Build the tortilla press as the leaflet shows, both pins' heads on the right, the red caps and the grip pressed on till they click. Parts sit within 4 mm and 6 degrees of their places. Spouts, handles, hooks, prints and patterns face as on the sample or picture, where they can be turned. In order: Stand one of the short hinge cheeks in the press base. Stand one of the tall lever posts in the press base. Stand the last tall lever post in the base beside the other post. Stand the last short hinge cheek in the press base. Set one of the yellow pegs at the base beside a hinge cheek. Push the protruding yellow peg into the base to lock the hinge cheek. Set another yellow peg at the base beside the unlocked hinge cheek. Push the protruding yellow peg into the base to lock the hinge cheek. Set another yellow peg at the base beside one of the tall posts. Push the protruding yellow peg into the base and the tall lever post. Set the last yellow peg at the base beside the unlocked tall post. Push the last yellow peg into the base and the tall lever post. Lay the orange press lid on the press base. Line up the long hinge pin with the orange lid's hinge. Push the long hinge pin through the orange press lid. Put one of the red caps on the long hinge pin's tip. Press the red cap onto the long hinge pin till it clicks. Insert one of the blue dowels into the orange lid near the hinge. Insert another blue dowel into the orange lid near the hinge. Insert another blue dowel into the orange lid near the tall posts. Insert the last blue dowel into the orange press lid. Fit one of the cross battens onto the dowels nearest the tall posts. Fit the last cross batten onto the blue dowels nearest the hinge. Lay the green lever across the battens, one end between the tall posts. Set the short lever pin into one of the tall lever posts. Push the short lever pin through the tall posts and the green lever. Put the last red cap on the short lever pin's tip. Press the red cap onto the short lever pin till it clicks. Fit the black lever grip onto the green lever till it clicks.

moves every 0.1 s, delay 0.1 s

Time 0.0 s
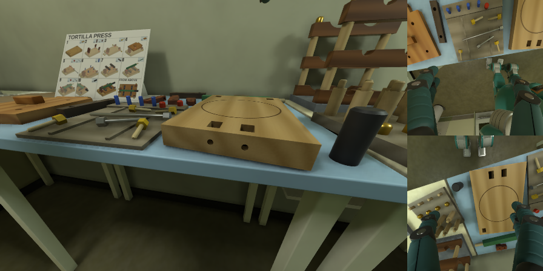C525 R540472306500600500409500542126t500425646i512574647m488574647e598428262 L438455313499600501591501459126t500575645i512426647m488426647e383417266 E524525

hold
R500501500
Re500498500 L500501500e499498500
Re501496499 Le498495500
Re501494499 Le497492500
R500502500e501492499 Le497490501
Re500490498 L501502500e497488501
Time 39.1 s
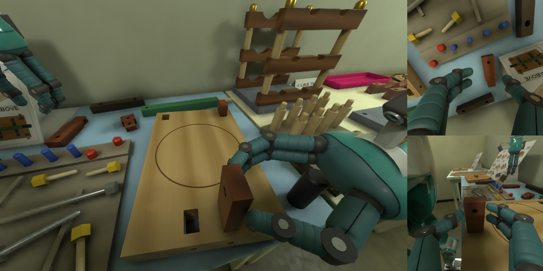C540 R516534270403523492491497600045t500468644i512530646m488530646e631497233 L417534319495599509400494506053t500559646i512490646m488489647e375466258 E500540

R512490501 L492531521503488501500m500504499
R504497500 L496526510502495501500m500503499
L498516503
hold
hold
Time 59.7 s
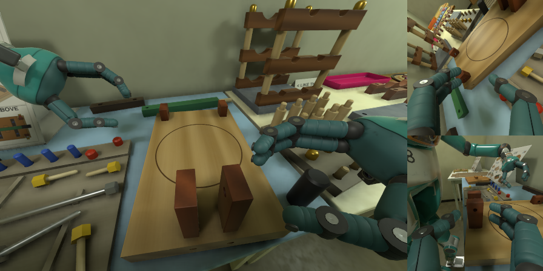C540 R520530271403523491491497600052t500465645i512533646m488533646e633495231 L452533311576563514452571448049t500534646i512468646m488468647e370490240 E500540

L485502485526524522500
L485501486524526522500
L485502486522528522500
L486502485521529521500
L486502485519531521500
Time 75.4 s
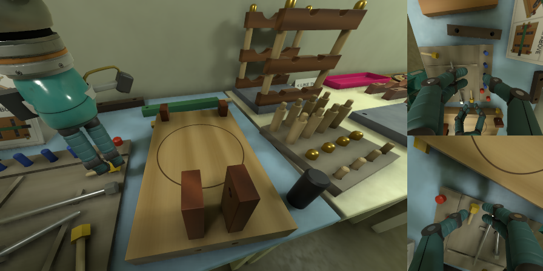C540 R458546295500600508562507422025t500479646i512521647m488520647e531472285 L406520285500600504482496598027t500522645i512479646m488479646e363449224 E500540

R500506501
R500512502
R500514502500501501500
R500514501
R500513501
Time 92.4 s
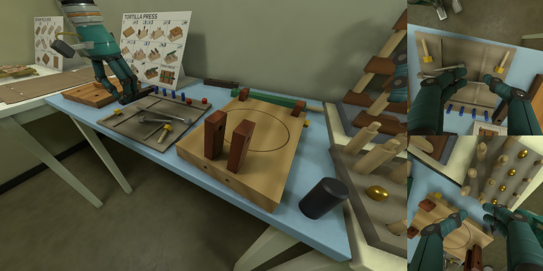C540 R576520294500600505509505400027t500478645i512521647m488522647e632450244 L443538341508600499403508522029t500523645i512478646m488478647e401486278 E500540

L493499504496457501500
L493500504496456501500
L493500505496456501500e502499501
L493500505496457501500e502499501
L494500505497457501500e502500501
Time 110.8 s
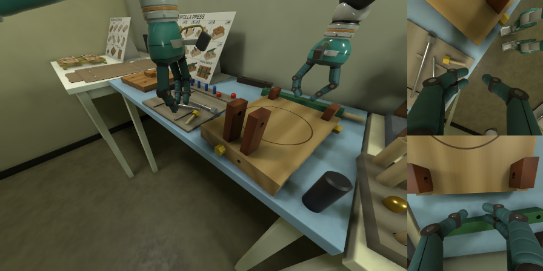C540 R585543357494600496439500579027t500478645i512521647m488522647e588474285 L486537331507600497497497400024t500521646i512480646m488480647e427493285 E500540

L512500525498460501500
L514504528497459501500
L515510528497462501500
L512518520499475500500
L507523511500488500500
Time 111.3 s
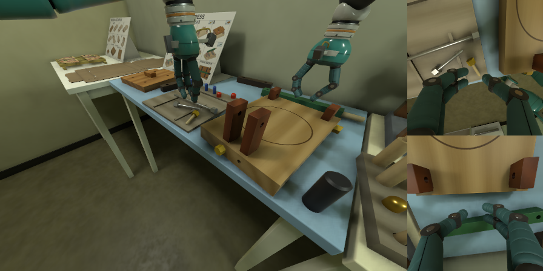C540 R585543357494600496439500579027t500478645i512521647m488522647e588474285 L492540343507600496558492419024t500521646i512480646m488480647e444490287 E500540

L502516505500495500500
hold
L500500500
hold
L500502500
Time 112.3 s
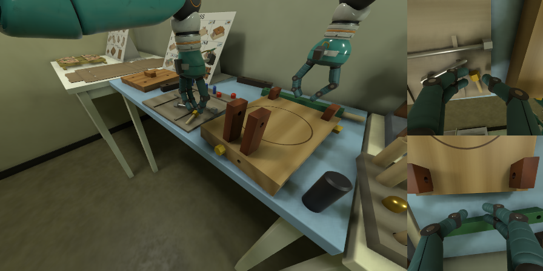C540 R585543357494600496439500579027t500478645i512521647m488522647e588474285 L493552345507600496563492423024t500521646i512480646m488480647e447493286 E500540

L501513499
L501508500
Lm500497501
L500504500500500500500
Li500499501m500496502
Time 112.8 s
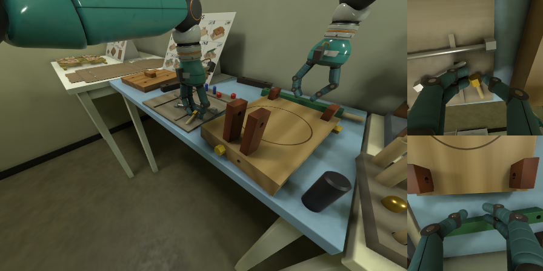C540 R585544357494600496439500579027t500478645i512521647m488522647e588475285 L493555345507600496563493423023t500521646i512481646m488483646e448494286 E500540

Li500498501m500495502
Lt500495500i500503501m500501502
Li500504500m500502501
Lt500495500i500504500m500503501
Lt500500499i500505500m500499501
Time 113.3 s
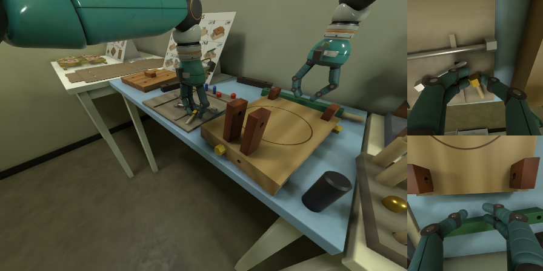C540 R585544357494600496439500579027t500478645i512521647m488522647e588474285 L493555345507600497563493423018t500518646i512484646m488484646e448494286 E500540

Lt500500499i500505500
hold
Li500505500
Li500505500
Li500505500
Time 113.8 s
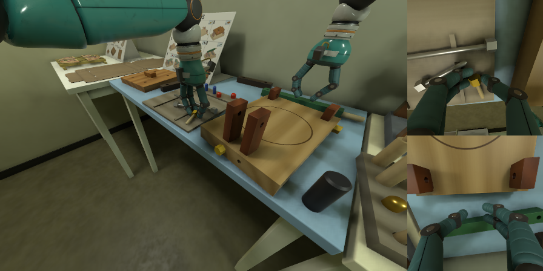C540 R585544357494600496439500579027t500478645i512521647m488522647e588474285 L493555345507600497563493423015t500519645i512490647m488484646e448494286 E500540

Li500505500
Lt500497499i500502499m500501500
Lt500488496i500507496m500508498
Lt500481492i500512493m500514495
Lt500480490i500513493m500515494
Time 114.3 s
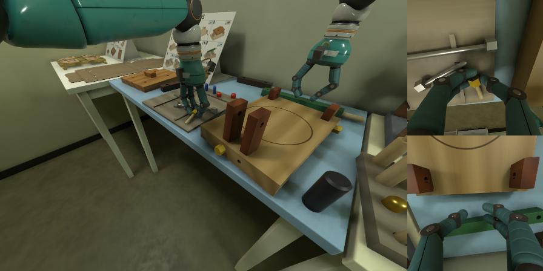C540 R585543357494600496439500579027t500478645i512521647m488522647e588474285 L493555345507600497563493423006t500514644i512498643m488485645e448494285 E500540

Lt500482492i500510496m500517494
Li500505498m500518493
Li500502500m500519493
Li500502499
Lm500518494
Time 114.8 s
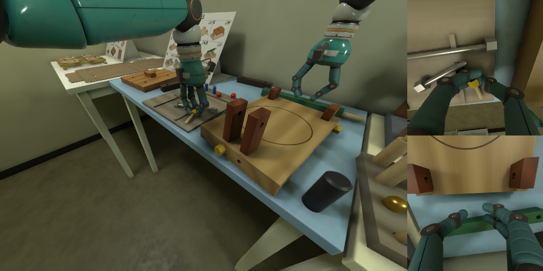C540 R585543357494600496439500579027t500478645i512521647m488522647e588474285 L493555345507600497563493423002t500512644i512503642m488484645e448494285 E500540

R500499500500501500500 L501502499
R501492500499506500500 L501492498500501500500
R503485500499514499500 L501479497500504500500i500503499m500521492e490492504
R503484500499526498500 L500464491501515499500t500486493i500502500e483488505
R503491499497537498500 L501459483502528499500t500490496i500499502m500518493
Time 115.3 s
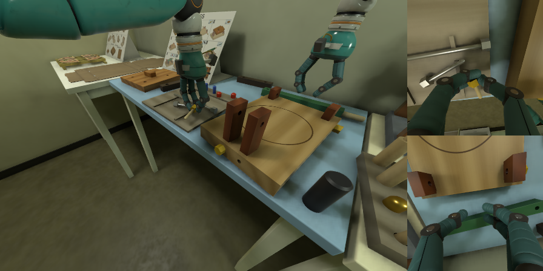C540 R586538356494600496464502593027t500478645i512521647m488522647e590471285 L494544342507600497550494413002t500512644i512502643m488484646e444491287 E500540

R503497499497542498500 L502462479503537498500t500489495i500499501m500519492
R503503499497543498500 L502470478503541499500t500486494i500501500m500520492
R504505500497543498500 L503476477504542499500t500484492i500503499m500522491
R503505500497543498500e499499500 L504480476504541499500t500483491i500503498m500523490
R501506499497543498500 L503485474503541500500t500482491i500504499e483488502
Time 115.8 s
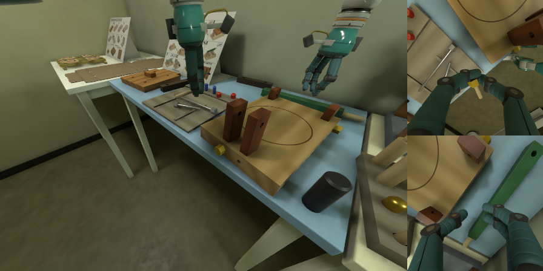C540 R588539356494600495536507593027t500478645i512521647m488522647e590471285 L495530331508600500483501401002t500512644i512503643m488484646e434489287 E500540

R500505500497542498500 L502489474503542500500i500503499m500523490e483484502
R500506500497542498500 L503492474503542500500e486491500
R501506499497543497500 L504496473503542500500e489498499
R501507499497543497500 L503499473504542500500
R500505500498543498500 L503500473504542500500
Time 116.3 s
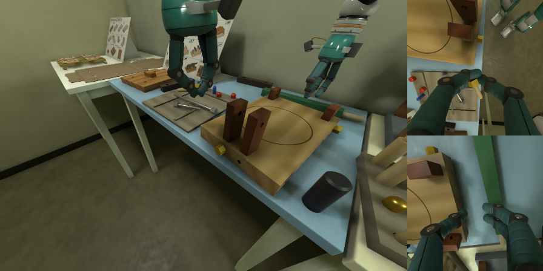C540 R588542356494600495595507531027t500478645i512521647m488522647e589472285 L498525315508600502413508451002t500512644i512503643m488484646e426484288 E500540

R499505500497543498500 L503502474504541501500
R500505499497543498500 L503505474504541501500m500524489
R499506499497543498500 L503508474504542501500t500485493i500501500m500522490
R500506499497543498500 L503511475504542502500t500488494i500498501m500520491
R498507499497543498500 L504514476504542502500t500485493i500500501m500522490
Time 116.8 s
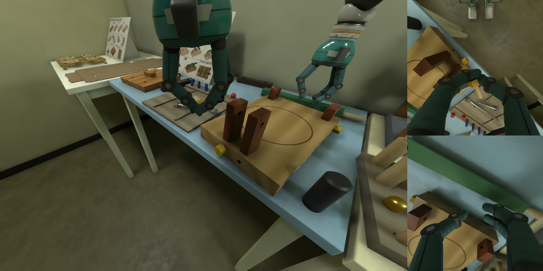C540 R588545356493600496591504459027t500478645i512521647m488522647e589474285 L499529302508600504402507520002t500512644i512503643m488484646e423485287 E500540

R498509498497541498500e500501500 L503518477504542502500t500488495i500497502m500520492
R496514496498531498500 L503523478504542502500
R494516495499519499500 L503526480504541502500i500498501
R495512495499509500500 L504532480504541502500m500519492
L505535482504540502500
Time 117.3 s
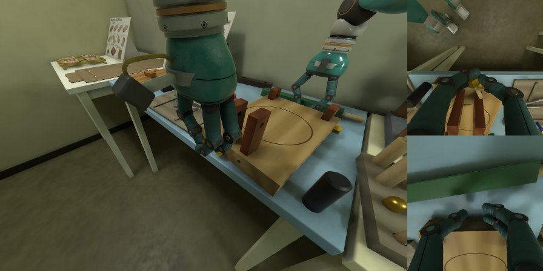C540 R586551354493600496561501421027t500478645i512521647m488522647e591476284 L502544290508599507452498588003t500513644i512501645m488484646e422489285 E500540

R500500500 L507533489503530501500
L509529496502519501500t500487494i500501499m500520491
L507518499501509500500
hold
hold
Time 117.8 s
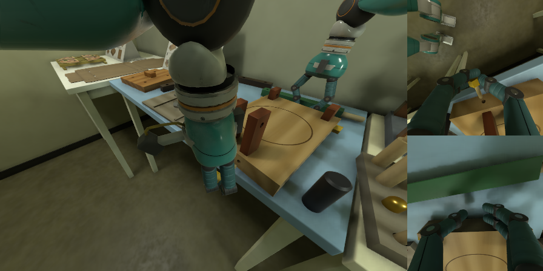C540 R586551354493600496561501421027t500478645i512521647m488522647e591476284 L505554288509599507475495597003t500513644i512501644m488485646e425494284 E500540

hold
R496501497500501499500 L502500501501497498500
R493501495 L505500503502495496500
R496500496 L506500504
L506500505
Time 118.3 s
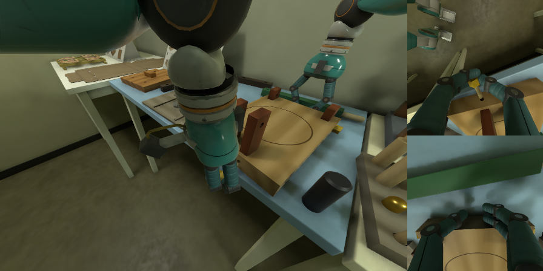C540 R584551353494600496560500420027t500478645i512521647m488522647e593476283 L506554289512599510471494595003t500513644i512501644m488485646e425494284 E500540

L508500506
L509500506
L510500508t500486494m500521490
L511499509t500484493i500503499m500523489
L509499507t500482491i500505498m500525488
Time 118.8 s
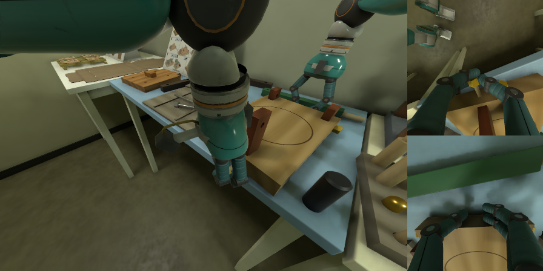C540 R584551353494600496560500420027t500478645i512521647m488522647e594476283 L510554292512599509471495595003t500512644i512500644m488484646e429494285 E500540

L506499504t500483492
L504499503501499499500
L503499502
hold
R498501499
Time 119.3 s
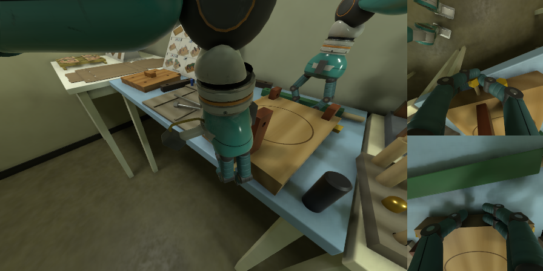C540 R584551353494600496561500421027t500478645i512521647m488521646e593476283 L511554292512599510470495595003t500512644i512501644m488484646e430494285 E500540

Lt500490496i500503499m500515494
L500499501t500499500i500501500m500502500
Lt500501500i500499500m500499500
Lt500502500i500497500m500498500
Lt500504500i500496500m500497500
Lt500508500i500488501m500494500
Lt500508500i500478501m500492499
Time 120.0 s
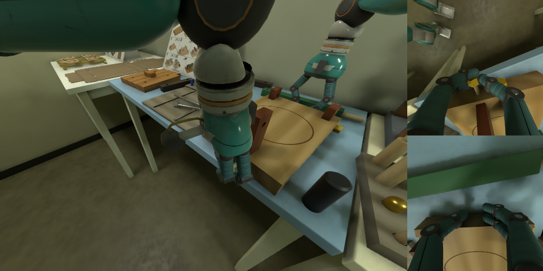C540 R584551352494600496561500421027t500478645i512521647m488522646e593476283 L511554292513599510470494595012t500517645i512496645m488479647e429494285 E500540

Li500476501m500495500
Rm500500501 Lm500500499
Lt500501501i500495501m500504500
L496500497i500502501
L488500491
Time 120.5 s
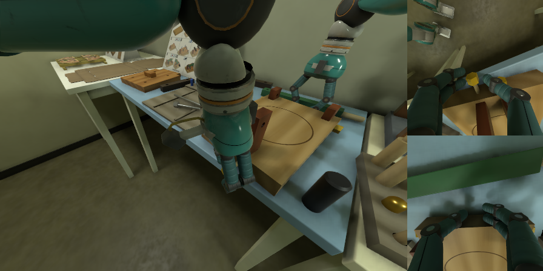C540 R584551352494600496561500420027t500478645i512521647m488522647e593476283 L511554292513599510470494595030t500523645i512475646m488477646e429494285 E500540

Rm500499500 L483500490498494501500i500503500
L484500496496483503500
Rm500499499 L489499502494477504500
L494499505494477503500
L498499506496483502500
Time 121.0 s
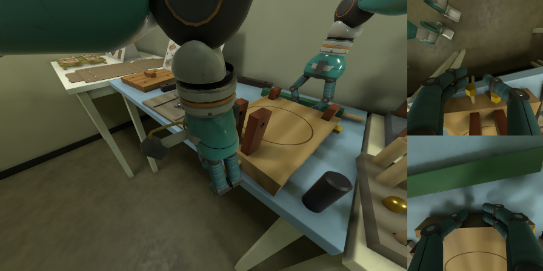C540 R584551352494600495561500420027t500478645i512521647m488522647e593476283 L503554290507600506447499585028t500523646i512478647m488479646e426496283 E500540

L503500506498492501500
L507500507
L508499507
L510499508
L510499509501499500500
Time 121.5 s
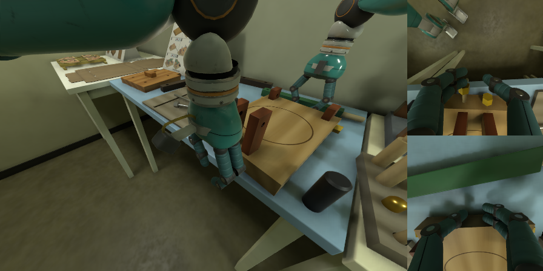C540 R584551352494600496561500420026t500478645i512521647m488521646e594476283 L505554292504600503438501579028t500523646i512478647m488478647e429496284 E500540

R498500499 L510499509
R497500498 L510499508
R496500498 L509499508
R495500498 L509499508
R494500497 L508499507
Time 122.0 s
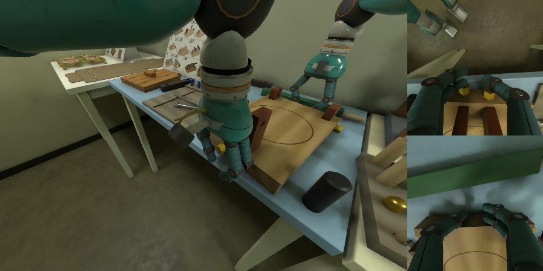C540 R584551352494600496561500421026t500478645i512521647m488521646e594475282 L508554296504600503438500578028t500523646i512478647m488478646e433495285 E500540

R492500495 L508499506
R490500494 L508499506
R487500493m500501500 L509499507
R485500493 L510499508
Lm500498502
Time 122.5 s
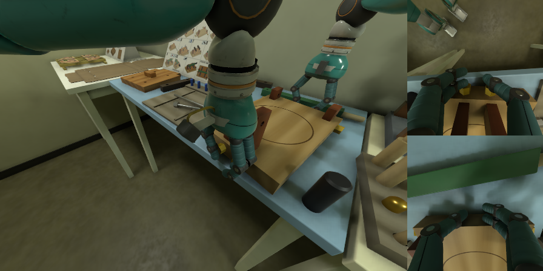C540 R585551352496600497561500421026t500478645i512521647m488521646e596475281 L510554296503600502439500579027t500523646i512478647m488480646e435495285 E500540

Lm500497502
Lm500496502
Rm500501500
Lm500495502
Lm500494502
hold
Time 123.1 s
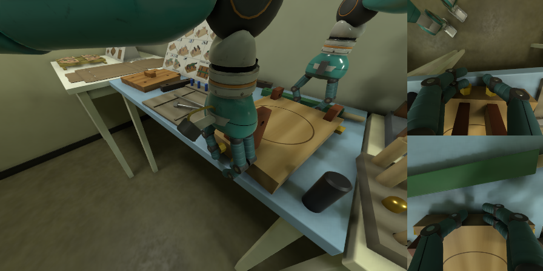C540 R585551351496600497562500421027t500478645i512521647m488522647e597475281 L510554297503600502439500579026t500523646i512478647m488481646e435495285 E500540

Lm500493503
hold
Rm500499500 Lm500492503
hold
Lm500492502
Rm500498500 Lm500492502
Lm500492502
Lm500492502
R483501494
hold
Rm500498499
hold
Rm500497499
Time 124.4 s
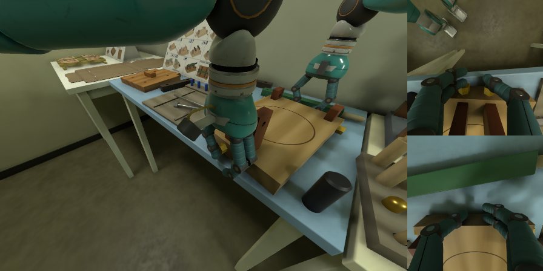C540 R585551351496600497562500421027t500478645i512521647m488522647e597475281 L510554297503600502439500579028t500523646i512478647m488477647e435495285 E500540

hold
hold
hold
Lm500495502
hold
hold
L509499507m500496502
hold
hold
Lm500497502
Rm500496499
Lm500497501
hold
Lm500497501
hold
hold
Rm500496500 Lm500498501
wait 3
Rm500497499
Lm500498501
hold
Lm500499501
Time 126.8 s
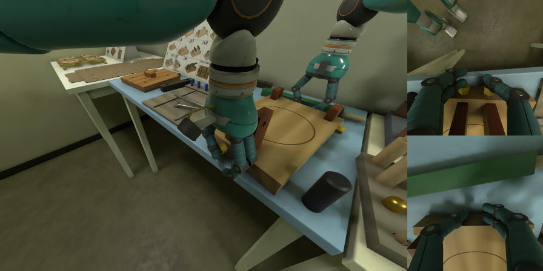C540 R585551351496600497562500421026t500478645i512521647m488521647e597475281 L510554297503600502439500579028t500523646i512478647m488478647e435495285 E500540

Rm500498499
L508499507
R480501496 L505499508
R479501498 L503499509
R478501500 L501499510
R478501501m500496498 L499499510
R478501501m500494498 L498499510m500502501
R479501500m500491498 L499500509m500504500
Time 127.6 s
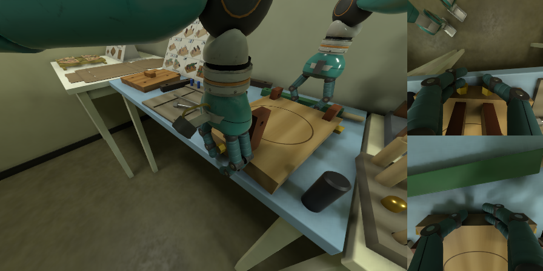C540 R583551353496600497562500422030t500478645i512521647m488528647e593475283 L508554298504600502439500579030t500523646i512478647m488473648e432494285 E500540

R481501499m500489498 Lm500506500
Rm500487497 Lm500508499
Rm500486497 Lm500508499
Rm500486497 Lm500509498
Rm500485497
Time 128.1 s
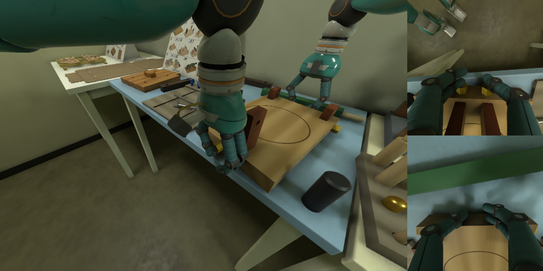C540 R582551354496600497562500421029t500478645i512521647m488526647e592476284 L507554299504600502439501579029t500523646i512478647m488476648e432494285 E500540

Lm500508498
Rm500486496 L504499507m500508498
R485501498m500486496 L504499507
hold
Rm500487496
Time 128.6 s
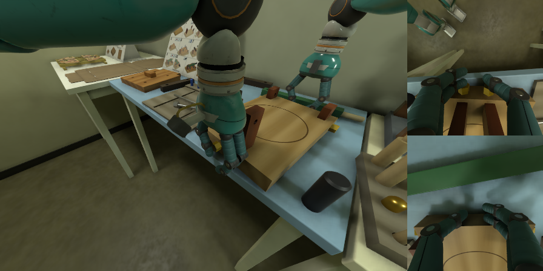C540 R582551354496600496562499421027t500478645i512521647m488522647e591476284 L507554299503600502439500579028t500523646i512478647m488479647e432494285 E500540

hold
hold
hold
Lm500504499
hold
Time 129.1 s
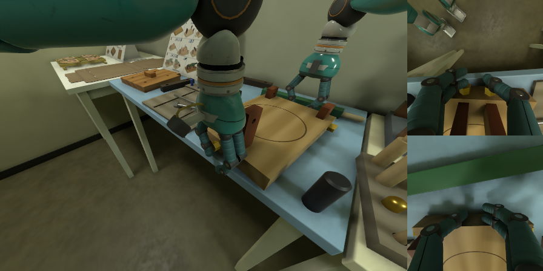C540 R581551354496600496561500421025t500478645i512521647m488519646e591476284 L506554299503600502439500579027t500523646i512478647m488481646e431494285 E500540

Rm500492497 Lm500502500
hold
Rm500494497 Lm500501500
hold
Rm500495497 Lm500499500
R489501497m500496498 L506499505
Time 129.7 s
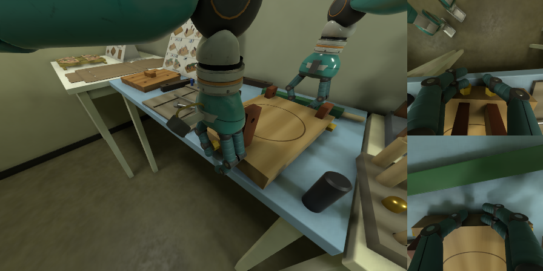C540 R581551354496600496561500421025t500478645i512521647m488518646e591476284 L506554299503600502439500579026t500523646i512478647m488481646e431494285 E500540

R494501498m500497498 L504499502m500498500
R498500498m500498499 L503498500
R502500499m500499499 L502499498m500497501
R503500500m500501500 L500499497
R500500501m500502501 L497499496m500496501
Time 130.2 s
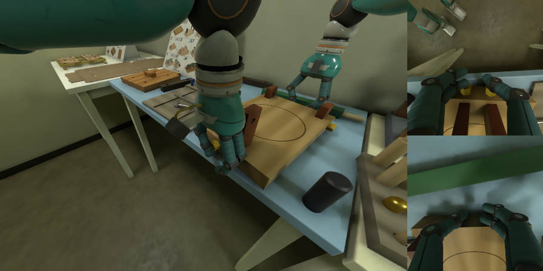C540 R582551354494600496561500421024t500478645i512521647m488516645e591476284 L506554298504600504438500578027t500523646i512478647m488480647e430495285 E500540

R501497503m500504501 L490491496
R507489505m500504501 L480477495m500499500
R504480501500497500500m500504501 L471471496
R490475492501491500500 L464477498
R480473485502486500500 L461483499
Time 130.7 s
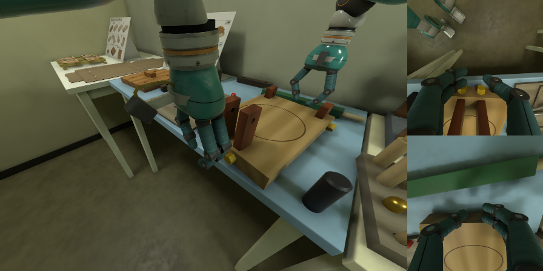C540 R580543352494600496568501426026t500478645i512521647m488521646e594472283 L492543296505600504437500578028t500523646i512478647m488478647e418490284 E500540

R480474476503482499500e532475485 L466487499
R483478467503479500500e534476481 L474491500
R486481459502476500500 L481494500
R489480452503470499500 L490496500
R492478446504465499500 L497499500
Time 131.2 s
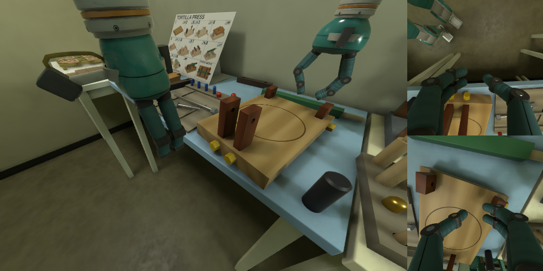C540 R572531331498600500594502465026t500478645i512521647m488521646e612460272 L481539296505600504438500578028t500523646i512478647m488478647e406486280 E500540

R497479442503464499500
R502481441502465498500e530479464
R507483442502468498500
R510484445501474499500
R511488454500482499500
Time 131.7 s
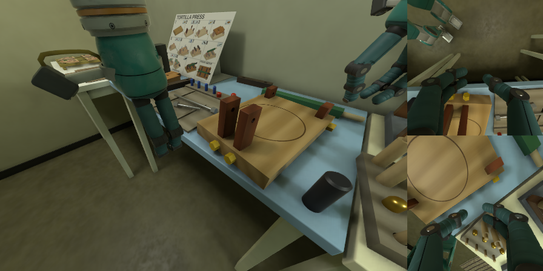C540 R574522303500600505598500517026t500478645i512521647m488521646e628450251 L481539296505600504438500578028t500523646i512478647m488478647e406486280 E500540

R509492467500490499500
R504496483
hold
hold
hold
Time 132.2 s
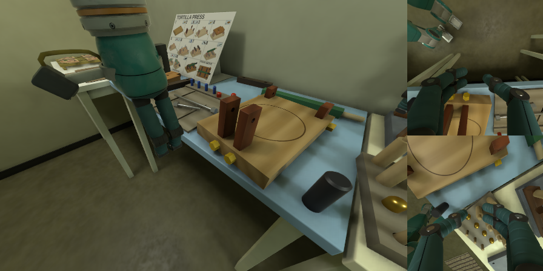C540 R576520294500600505597499526026t500478645i512521647m488521646e632447244 L481539296504600504437500578028t500523646i512478647m488478647e406486280 E500540

R501500500
B502502496
B505506491
B508511485
B511514479
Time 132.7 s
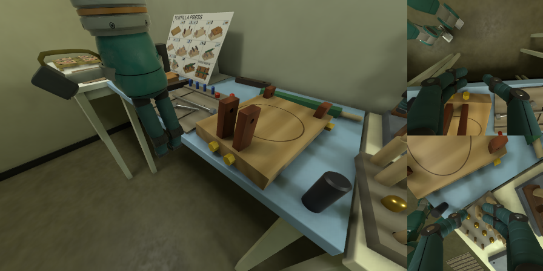C540 R577520294500600505597499526026t500478645i512521647m488521646e631447244 L481539296504600504438500578028t500523646i512478647m488478647e406486280 E500540

B514518473
B516521468
B519524463
B522527458
B524530455
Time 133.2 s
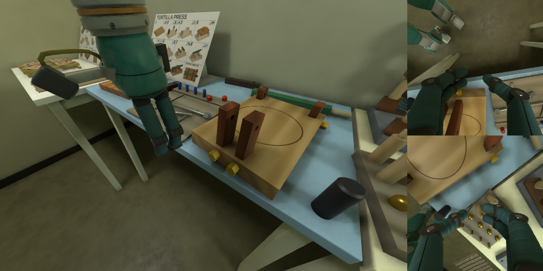C540 R577520294500600505597499526026t500478645i512521647m488521646e632447245 L481539296504600504438500578028t500523646i512478647m488478647e406486277 E500540

B526532451
B527533448
B528534446
B529535445
B530536444
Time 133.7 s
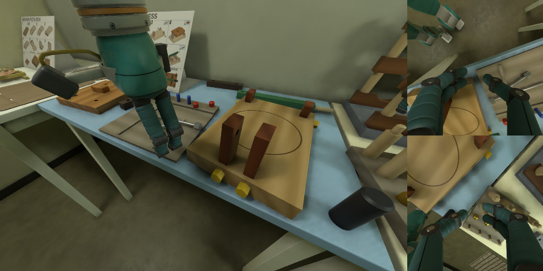C540 R577520294500600505597499526026t500478645i512521647m488521646e632447244 L481539296504600504438500578028t500523646i512478647m488478647e406486280 E500540

B531537443
B531537443
B530536444
B528534446
B527533449
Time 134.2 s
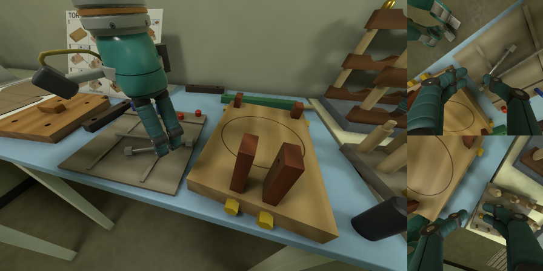C540 R577520294500600505597499526026t500478645i512521647m488521646e632447244 L481539296504600504438500578028t500523646i512478647m488478647e406486280 E500540

B526531452
B524529455
B521527458
B519524463
B516520468
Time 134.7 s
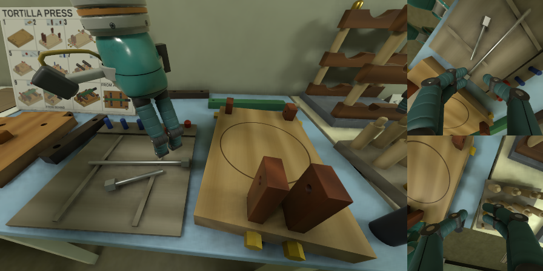C540 R577520294500600504597499526026t500478645i512521647m488521646e632447244 L481539296504600504438500578028t500523646i512478647m488478647e406486280 E500540

B513517474
B511514479
B508510485
R500500500 B505506491
hold
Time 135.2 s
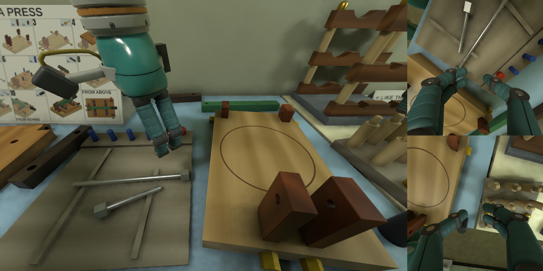C540 R577520294500600504597499526026t500478645i512521647m488521646e632447244 L481539296504600504438500578028t500523646i512478647m488478647e406486280 E500540

hold
hold
hold
hold
E503500
